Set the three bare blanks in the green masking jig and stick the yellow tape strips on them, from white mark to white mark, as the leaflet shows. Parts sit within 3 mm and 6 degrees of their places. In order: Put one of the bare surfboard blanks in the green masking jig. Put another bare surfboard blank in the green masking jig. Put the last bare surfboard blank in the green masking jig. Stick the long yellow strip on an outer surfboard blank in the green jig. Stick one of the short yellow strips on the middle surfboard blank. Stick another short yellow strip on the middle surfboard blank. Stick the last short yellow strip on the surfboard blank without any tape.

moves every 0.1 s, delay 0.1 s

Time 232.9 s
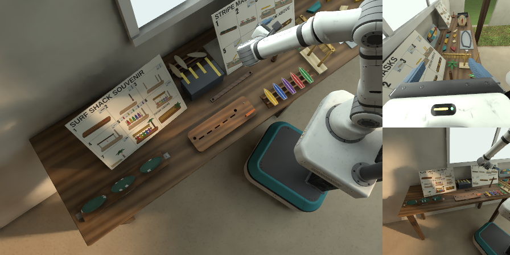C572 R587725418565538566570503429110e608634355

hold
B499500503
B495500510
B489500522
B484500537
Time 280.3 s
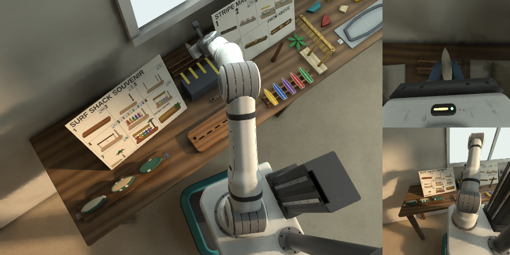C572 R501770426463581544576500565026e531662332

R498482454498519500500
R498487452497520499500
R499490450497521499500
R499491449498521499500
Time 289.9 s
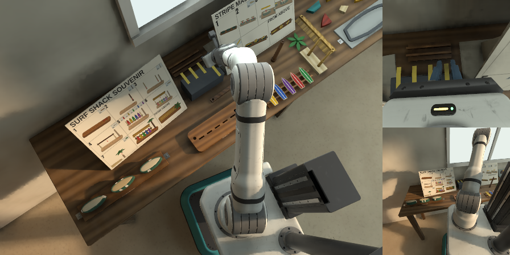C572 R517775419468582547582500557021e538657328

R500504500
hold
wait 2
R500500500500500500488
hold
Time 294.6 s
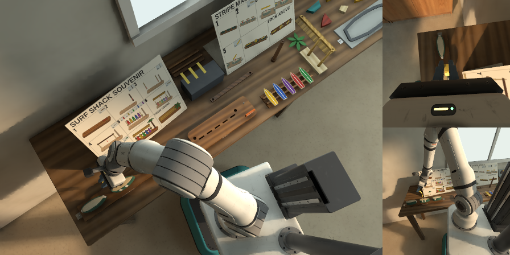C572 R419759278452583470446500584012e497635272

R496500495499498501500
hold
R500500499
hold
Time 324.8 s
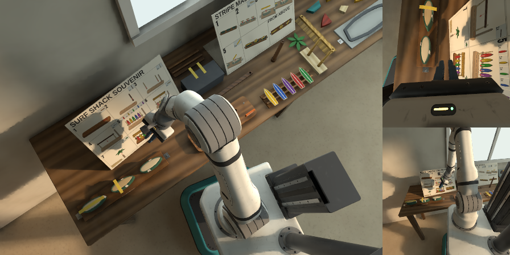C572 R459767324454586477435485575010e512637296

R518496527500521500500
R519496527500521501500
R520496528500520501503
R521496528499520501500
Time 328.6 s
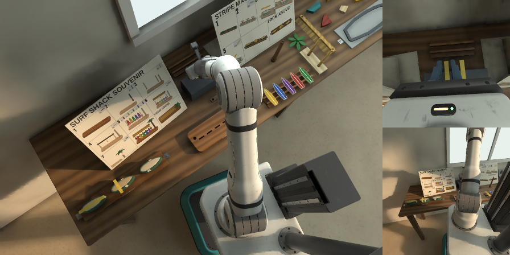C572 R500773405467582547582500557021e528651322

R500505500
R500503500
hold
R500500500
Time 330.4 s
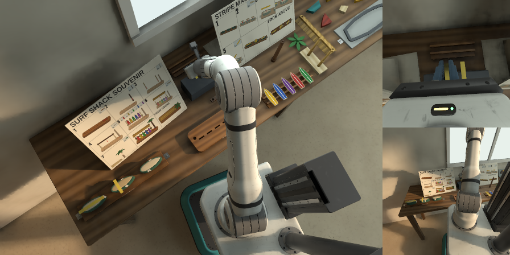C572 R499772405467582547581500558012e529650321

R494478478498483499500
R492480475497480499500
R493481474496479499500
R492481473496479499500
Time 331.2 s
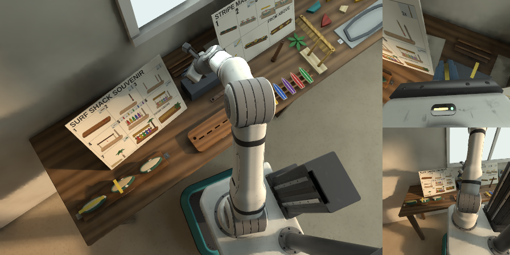C572 R494755386452586519543504590012e532640308

R486489473498479499500
R484491473498479500500
R483494473498479500500
R481495473499479500500
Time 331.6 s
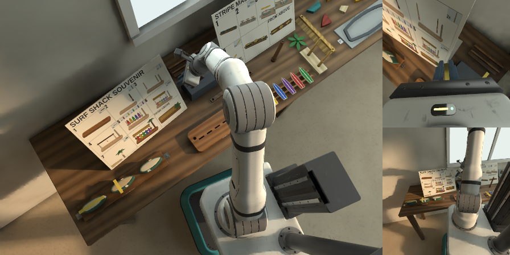C572 R488750375450587503515506599012e531637305

R480496473500480500500
R479498473500480501500
R479500473500479501500
R479503473500479501500
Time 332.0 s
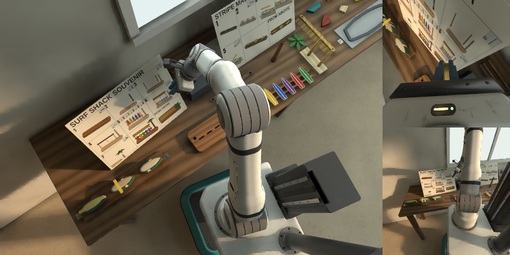C572 R481749364451587488487506599012e527637303

R478503472500479501500
R478504471500479501500
R478505471500479501500
R479507471500480502500
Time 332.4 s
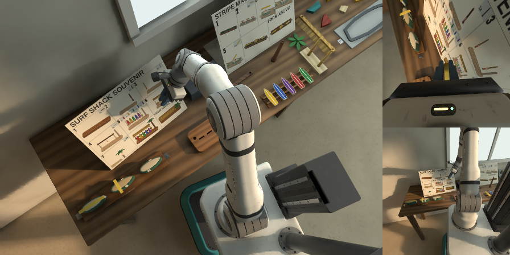C572 R472750353456586474458505591012e522637302

R479508471500480502500
R480508471500479501500
R480508471501479501500
R480508470500479502500
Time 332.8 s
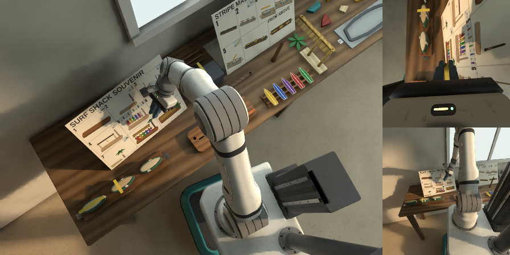C572 R463753341464585463434504575012e515639302

R481509470500480502500
R482510471500480501500
R483510471500479501500
R483509471500479501500
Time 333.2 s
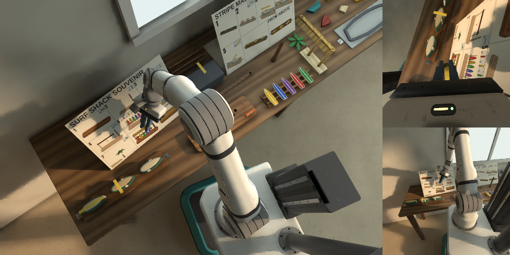C572 R456757329474585454415502553012e508641301

R483509472500480501500
R484510472500480500500
R484511472499479500500
R485511472499479501500
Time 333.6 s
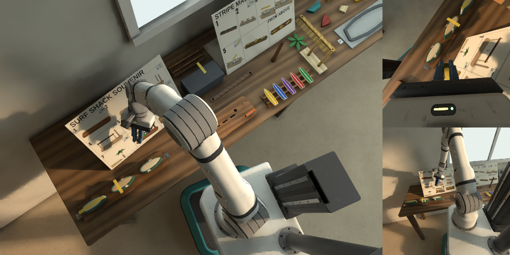C572 R449761317487585449403501526012e499644299

R484511472499480501500
R486511472499480500500
R485512473499479500500
R485512474499479501500
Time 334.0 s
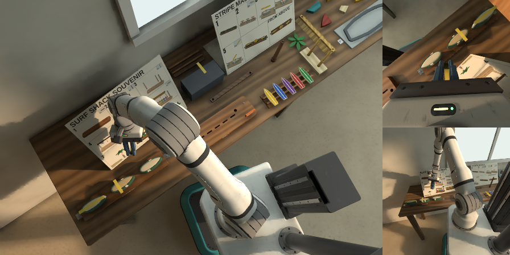C572 R443765306503584446400501497012e490648296

R486512473499480501500
R486511474499480500500
R486511475498480500500
R487511478498482499500
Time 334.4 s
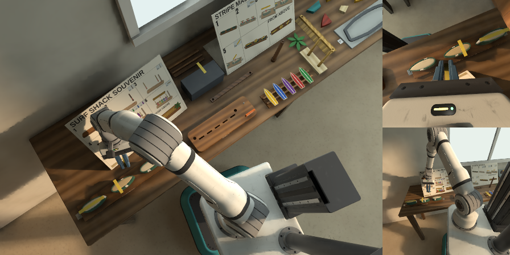C572 R437770295518584448405500468012e480653291

R489510481498484499500
R492507486499488500500
R495504491499492500500
R497502495500496500500
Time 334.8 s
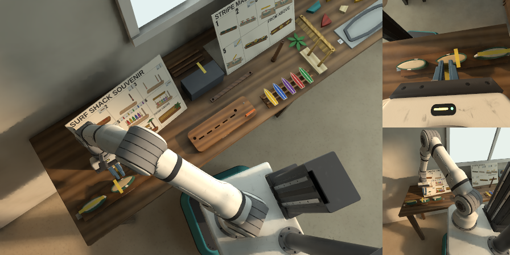C572 R432774287530582452415500447012e472658286

R498501497500498500500
hold
hold
hold
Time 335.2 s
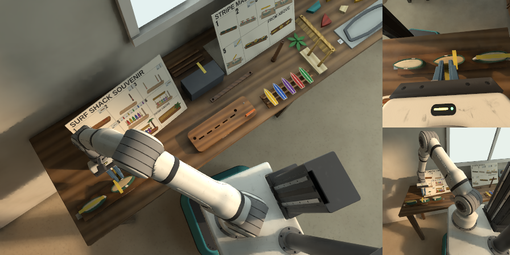C572 R431775286532582453418500443012e470659285

hold
hold
R504502495
R508506489
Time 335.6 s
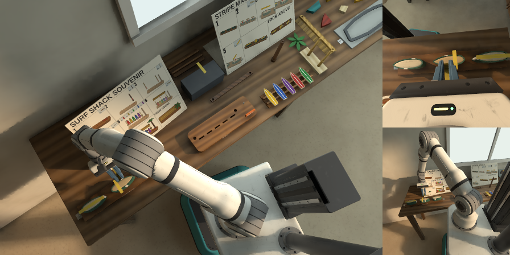C572 R431775286532582453418500443012e470659285

R513511481
R515514478
R512514483
R507513491
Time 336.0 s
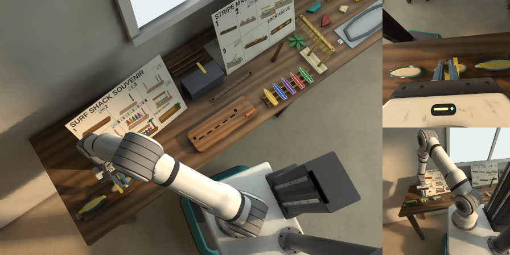C572 R436779279532582453417500443012e470658283

R502510497
R501506499
R500503499
hold
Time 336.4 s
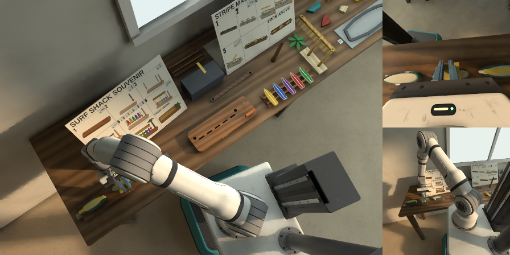C572 R437783277532582453418500443012e469659282

hold
hold
R500499501500500500505
hold
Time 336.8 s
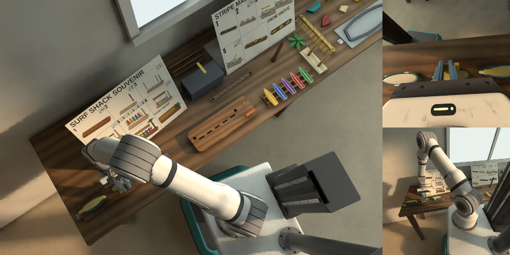C572 R438783276532582453418500443012e469660282

hold
hold
hold
R500495500
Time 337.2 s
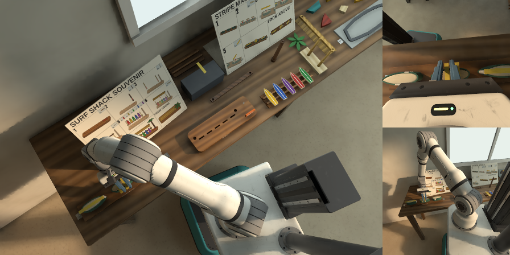C572 R437783277532582453418500443017e469660282

R500491501500500500492
R496491506
R492495512500500500483
R491499513
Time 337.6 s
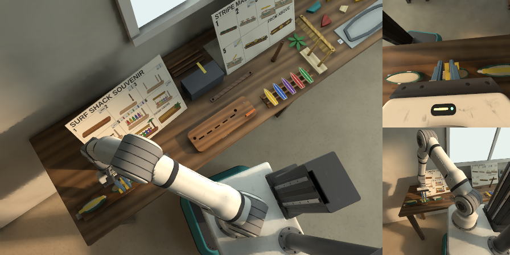C572 R437781277532582453418500443012e470658282

R493500509
R496500505
R498500504
hold
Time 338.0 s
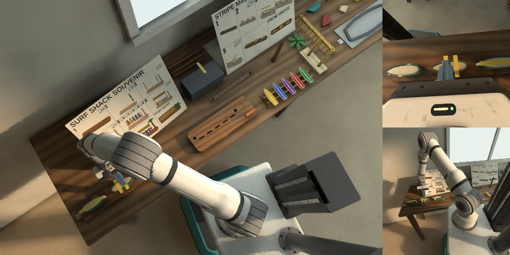C572 R434780281532582453418500443000e469660284

R500500501
hold
hold
hold
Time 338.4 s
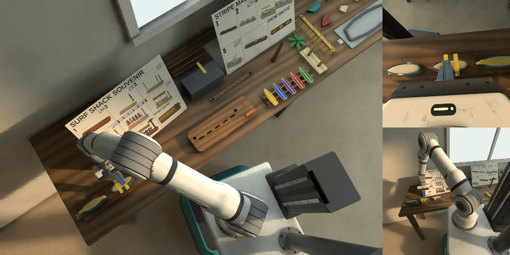C572 R434780282532582453417500443000e469661285

R501502498
R502504497
R502505497
R501505499
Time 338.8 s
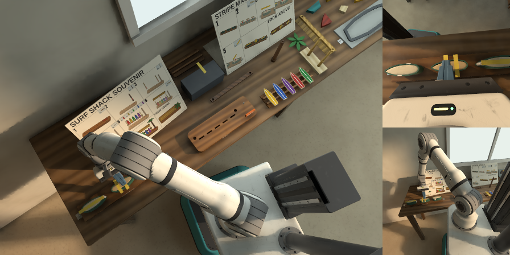C572 R434782281532582453418500443000e469661284

R501504500
R500503500
hold
hold
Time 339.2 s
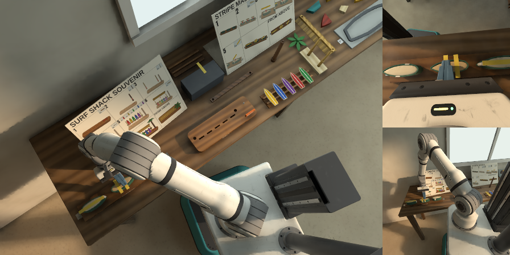C572 R434783281532582453418500443000e468661285

hold
hold
hold
R500495500
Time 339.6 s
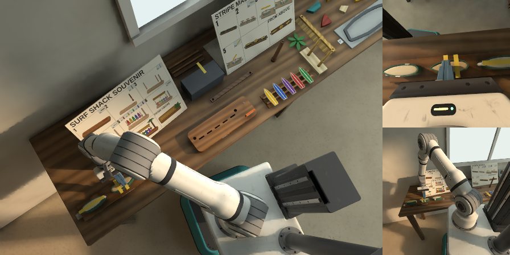C572 R434783281532582453418500443000e468662285

R501488500
R504482505500505501500
R507481510501510502500
R510486516502516502500
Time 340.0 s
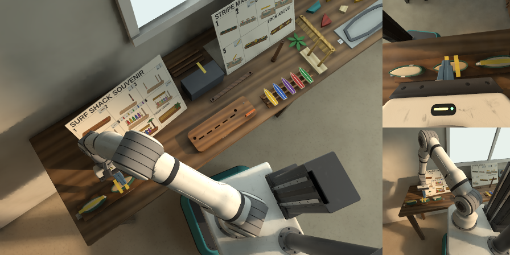C572 R435778282530582452415499447000e471659284

R512491518502519503500
R513494520502520503500
R513494521502520503500
R513495521502520502500
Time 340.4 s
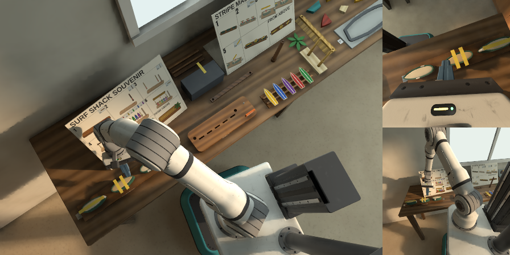C572 R440774290513585448404497471000e480652289

R513495521501520502514
R514495521501520502508
R514495522501520503500
R514495523502521502500
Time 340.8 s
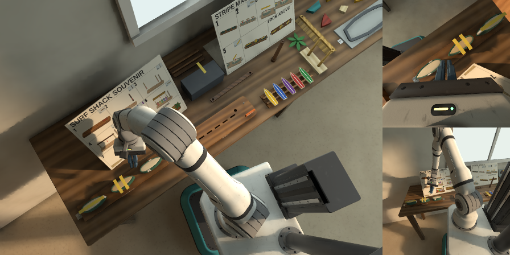C572 R445772298496586449400494499006e489647293

R514495523502521502500
R514495523501520501500
R515496524501520501500
R515496525501520501500
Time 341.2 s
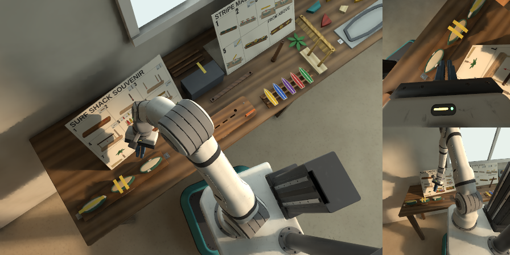C572 R451770308479586454404492527006e498643296

R516495525501520501500
R516495525501520501500
R516496526501521501504
R517496526501521501500
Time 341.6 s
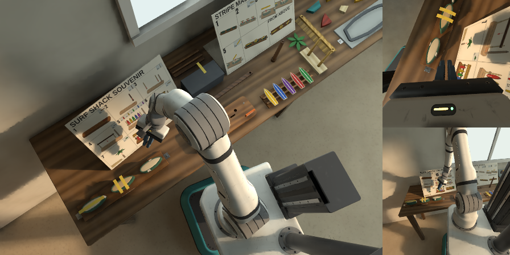C572 R457768318466586463416490553006e506640298

R518496526501520501500
R518495527500520500500
R518496527500520500500
R518496527500521500500
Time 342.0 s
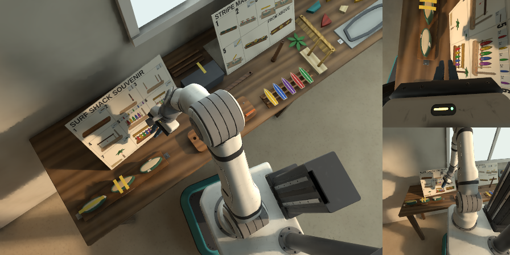C572 R465767329456586475435489575010e514638299

R519496527500521500500
R520496528500521500500
R520496529500520500503
R520496529500520501500
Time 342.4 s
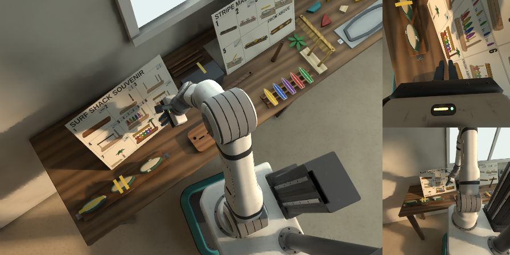C572 R473765340450586488460489591010e520636300

R521496529500520501500
R522497529499521500500
R521497530499521500500
R521498530499520500500
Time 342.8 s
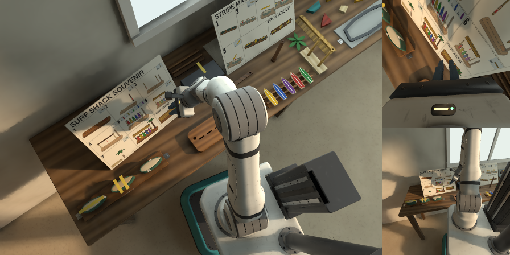C572 R481764352448585502487490599013e526636301

R522498530499520500500
R522498531499521500500
R522499532499521501504
R522500532499520501500
